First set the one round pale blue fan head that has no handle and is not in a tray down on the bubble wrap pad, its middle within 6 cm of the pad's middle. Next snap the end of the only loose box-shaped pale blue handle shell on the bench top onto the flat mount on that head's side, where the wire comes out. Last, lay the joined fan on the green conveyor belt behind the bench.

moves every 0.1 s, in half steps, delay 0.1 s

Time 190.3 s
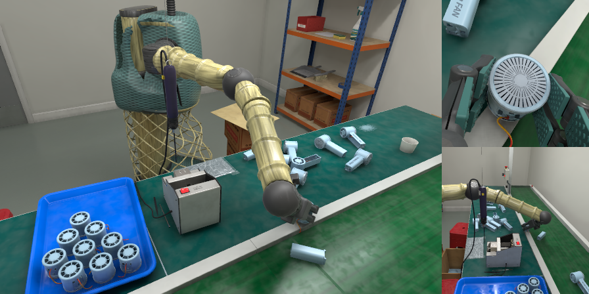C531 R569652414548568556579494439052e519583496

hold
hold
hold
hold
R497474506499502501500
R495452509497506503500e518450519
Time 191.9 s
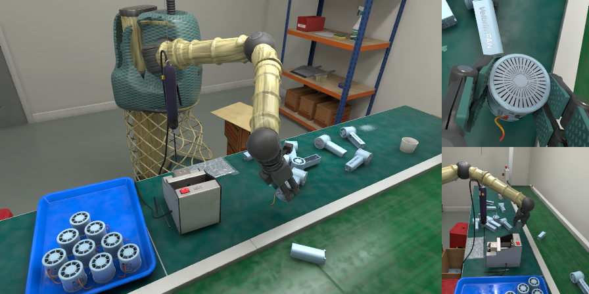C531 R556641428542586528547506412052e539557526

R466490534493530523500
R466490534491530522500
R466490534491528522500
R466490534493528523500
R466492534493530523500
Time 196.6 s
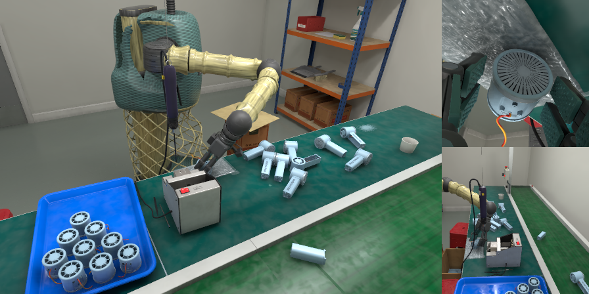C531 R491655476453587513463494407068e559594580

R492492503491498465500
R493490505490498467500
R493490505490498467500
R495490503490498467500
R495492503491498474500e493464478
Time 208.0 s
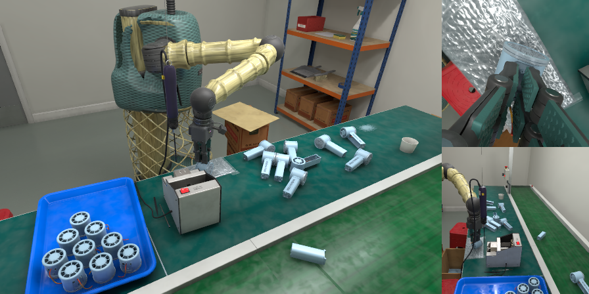C531 R488648477498600500464499407007e558569572

hold
R500502500
R500502500500500500506
hold
hold
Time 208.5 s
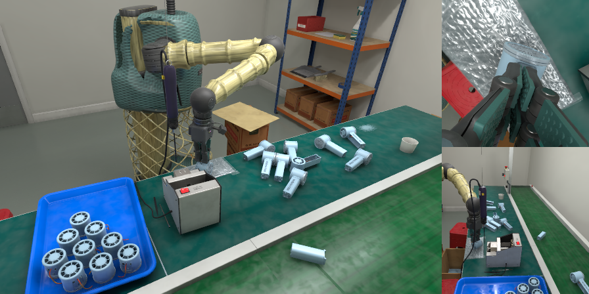C531 R488648477498600500464499407004e558569572

hold
hold
R500502500500500500519
R500500500
hold
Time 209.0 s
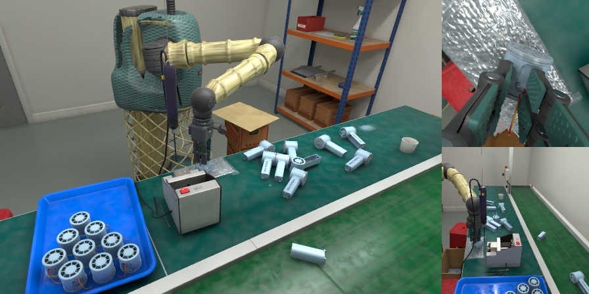C531 R488648477498600500464499407025e558569572

hold
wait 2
R500502503
R503502505
R502502507
R503502505
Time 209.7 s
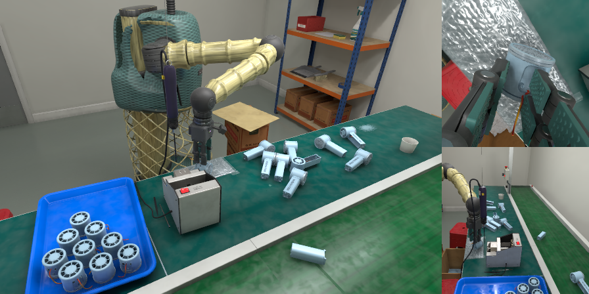C531 R488648478498600500464499407025e558569573

R502502504
hold
R500500500
R500498500
R500496500
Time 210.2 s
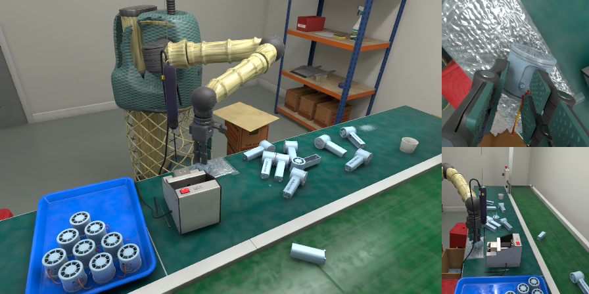C531 R488648478498600500464499407025e558569574

R500494500
R498496496
R497498492500500500507
R497500489e499506489
R495502490e499508489
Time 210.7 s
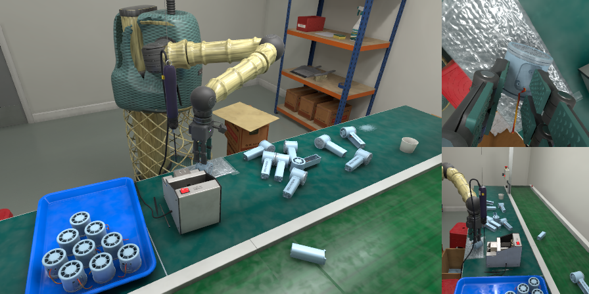C531 R488647477498600500464499407030e557568573

R495504493e498508487
R497506497
hold
hold
hold
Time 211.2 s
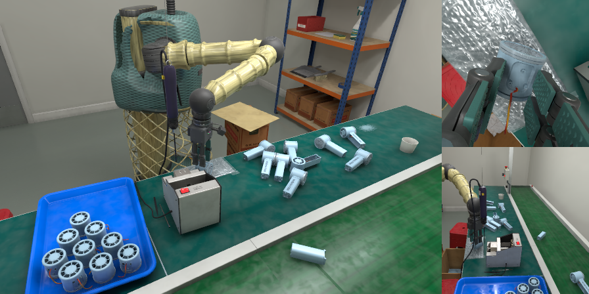C531 R487648476498600500464499407032e557570571

R500498500
R501496501
hold
R499496501
hold
R500496500
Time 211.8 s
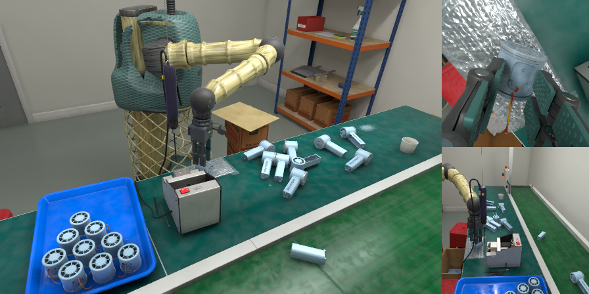C531 R487648476498600500464499407032e557569571

hold
hold
hold
R508474494
R522450485500500497514
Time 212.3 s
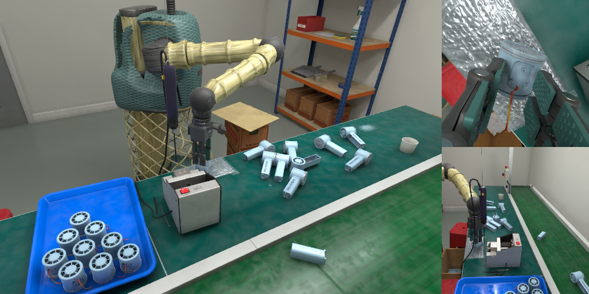C531 R487647476498600500464499407032e557569571

R538450467498498493500
R551468449497498492500
R563482436497498489500e494488476
R571486430497498489500e493490469
R572488425495498488500e491490462
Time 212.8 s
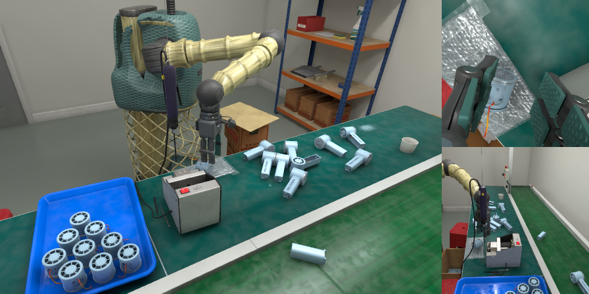C531 R499637465504600498465500406046e556562568

R572488425494498486500e489490461
R572490425495498485500e489492461
R574490424495498485500
R571494424494498486500
R568502421494498486500
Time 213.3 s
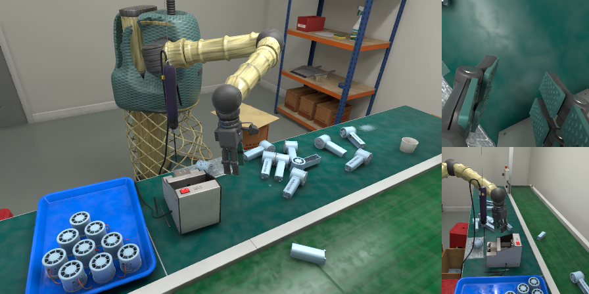C531 R518634445515599495467501406046e553560557

R565512419494498486500
R559518416494498486500
R559524416494498486500e481522437
R558526415495498485500
R556526416494498486500
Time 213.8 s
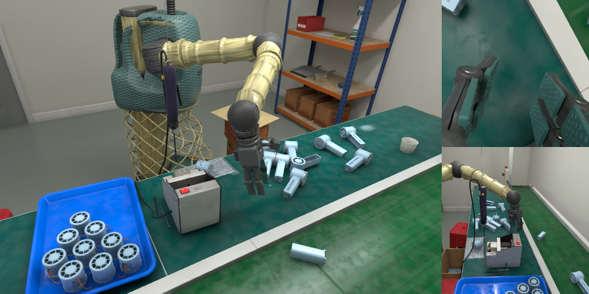C531 R536637423526596492469500405046e548562542

R555524415494498486500
R558524418494498486500
R556524416494498486500
R554526419494498486500
R548524425494498486500
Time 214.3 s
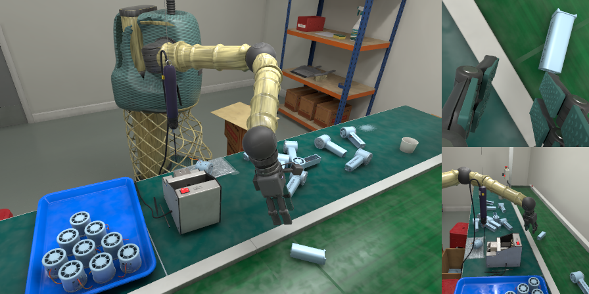C531 R552644400537592489471500404046e539568523

R538516443495498488500
R525508463497500492500
R512502484
R503500497
hold
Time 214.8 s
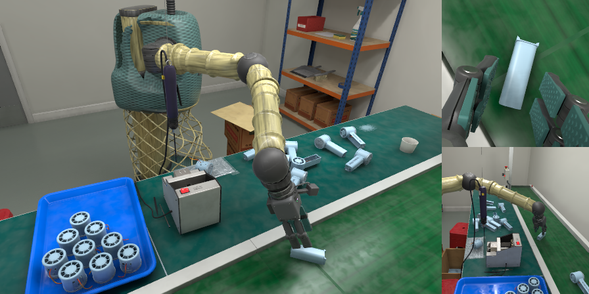C531 R561648386544589487472500404046e532573511

hold
R508518497499500499496
R515538492
R519546490
R518540492
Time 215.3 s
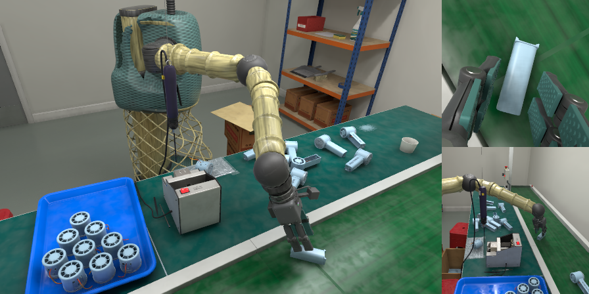C531 R562652385545588487472500404042e531576510

R512526495
R508516500
R504508501
hold
hold
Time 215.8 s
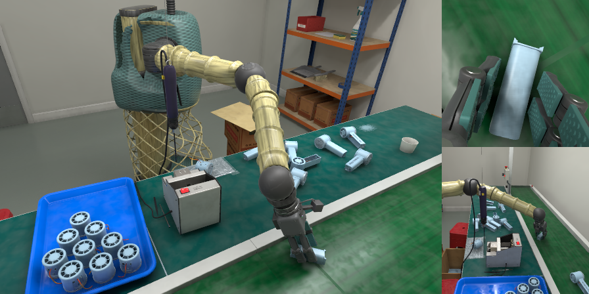C531 R566660384545588487472500404042e530581508

R500496503500500500460
R500498503500500500460e503510503
R500498503500500500460e503508505
Re501504501
R500500500
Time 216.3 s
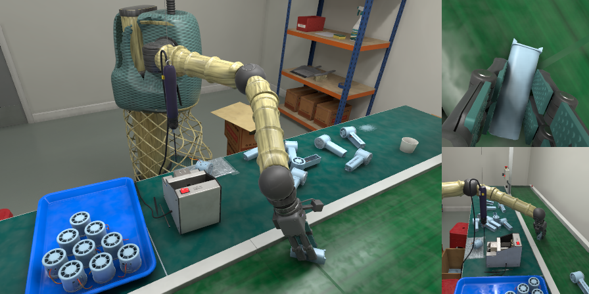C531 R566660384545588487472500404028e530582508

hold
hold
R495468509500500503500
R488438519503500508500
R474430538507500517500
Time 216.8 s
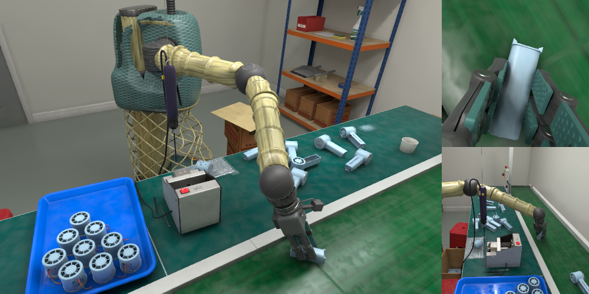C531 R565658384545589487472500404028e531581509

R459444557511498526500
R453458571514498532500
R446468575516500536500
R442470577518500537500
R442466580518500537500
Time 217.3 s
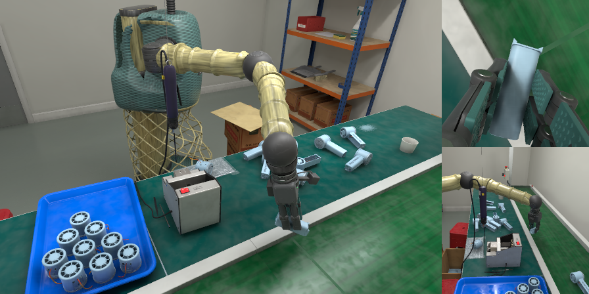C531 R554645399523597496472503404028e539573520

R442466580518500537500
R443466578518498537500
R443468578518498537500
R441468578518500537500
R441468578518500537500
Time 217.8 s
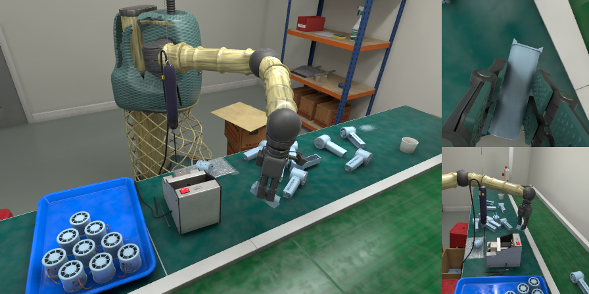C531 R539636420491599510471507405028e546574533

R439470577518500537500
R436478574518500537500
R430484572518500537500e515506537
R429490570518500537500e513504533
R426490571518500537500e513524533
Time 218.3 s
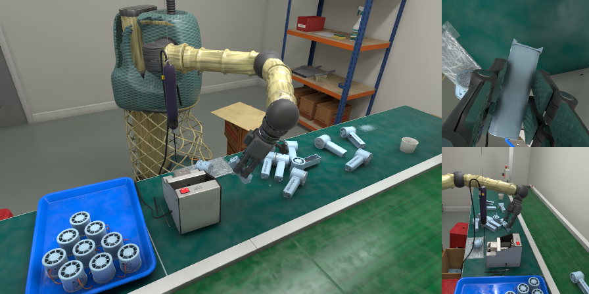C531 R522630440460588524468511406028e551578545

R426492571518500537500
R427492569518500537500
R427492569518500537500
R427492569518500537500
R433496563515500535500
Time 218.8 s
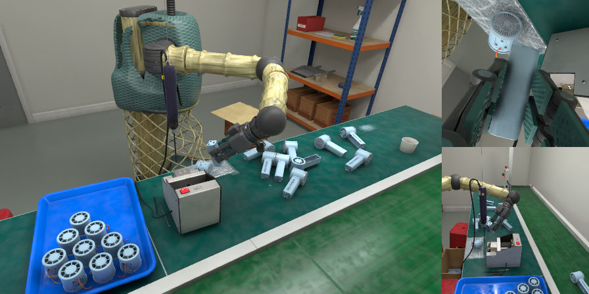C531 R502628458434567536464514408028e555587556

R442500553513500530500
R459504536511500521500
R478506521506500511500
R492504509
hold
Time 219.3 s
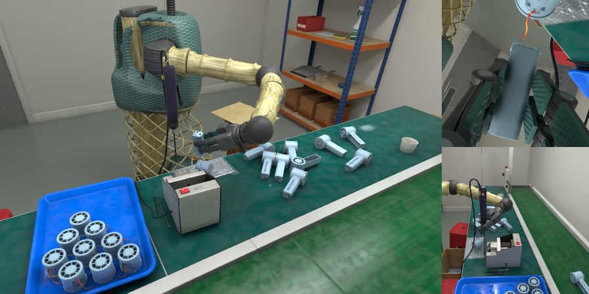C531 R489628470422547541461515409028e556598563

hold
R508520500
R518540500
R517544502
R509534502500500500500
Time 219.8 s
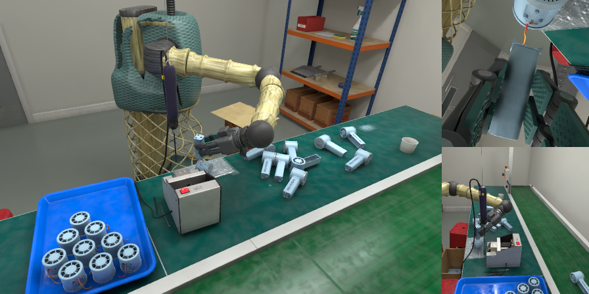C531 R491633470422546541461515409028e556601564

R503524503
R500518503
hold
hold
R501498501
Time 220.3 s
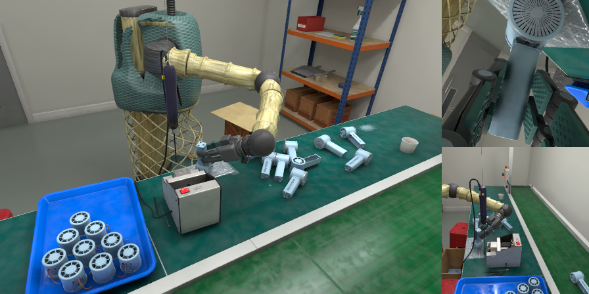C531 R492640470422546541461515409028e556604564

hold
hold
hold
R499504501
R499508501
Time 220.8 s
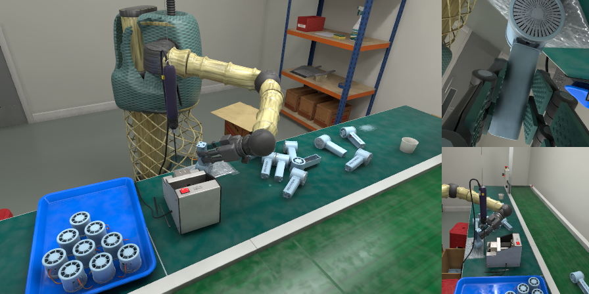C531 R492640470422546541461515409028e556604564

R499510501
R500510500499500499500
hold
hold
hold
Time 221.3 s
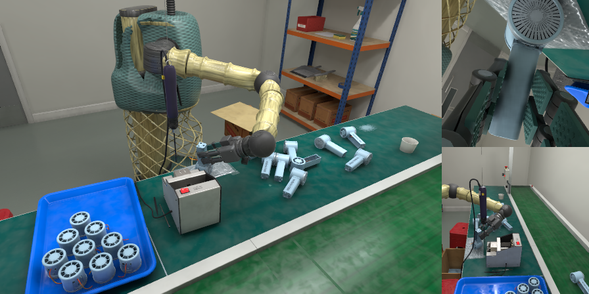C531 R492640470421546541461515409028e556605564

R499512501498500496500
R496516502
R496516502498500496500
R496518502
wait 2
R496522502497500495500
R496524502
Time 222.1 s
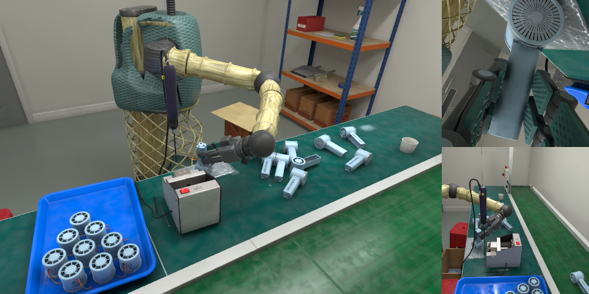C531 R492641471422546542461515409028e556605564

R496526502
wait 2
R496518502498500496500
R499508501499500499500
R499494501
R499480501499498501500
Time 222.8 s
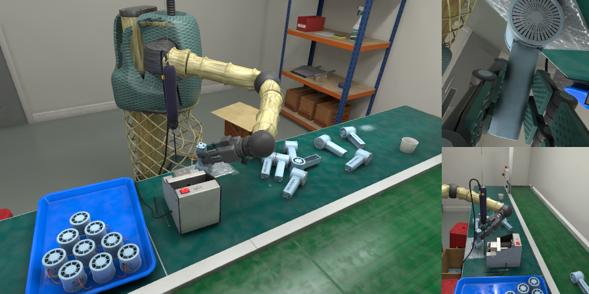C531 R492641471422546542461515409028e556605564

R499466501
R500464503
R501472501
R501482501
R500490500
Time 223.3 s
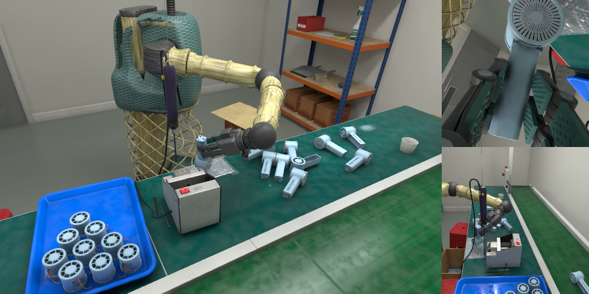C531 R492633471421546541462515409028e556601565

hold
hold
hold
R524494473494502486500
R549486445488502471500
R559482434484502464500
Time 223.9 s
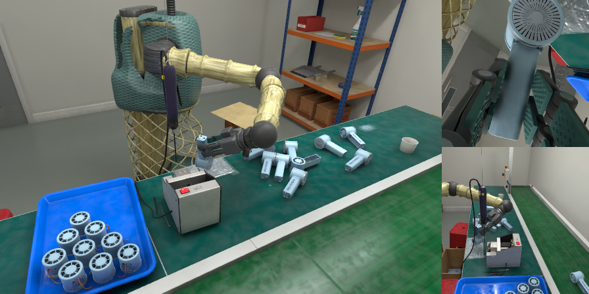C531 R494632468423549540462515409028e556599563

R559484434484500464500
R559482434484500464500
R559482434484500464500
R559484434484502464500
R559484434484502464500
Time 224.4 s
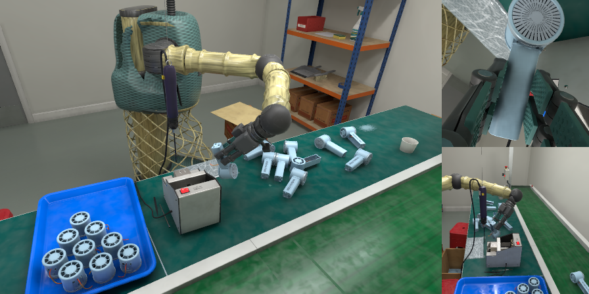C531 R510627450443576532466514407028e554582551

R557486436484500464500
R555492436484500464500
R550502438484502464500
R543512440484502464500
R536518441484502464500
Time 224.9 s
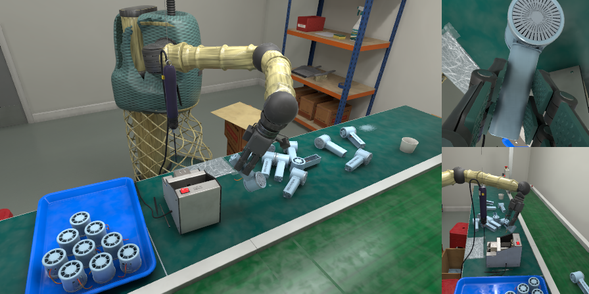C531 R525625433471593521469511406028e549570540

R536522441482500463500
R536524441482500463500
R536524441481502464500
R535522443483502466500
R535522443484502464500
